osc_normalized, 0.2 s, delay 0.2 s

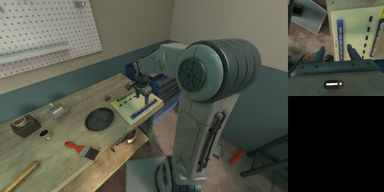R 456 103 173, 1 1 -100, 80 60 1, 70. Base. Camera 5 141 643, 71 -8 -70, -11 -99 0

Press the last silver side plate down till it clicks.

done
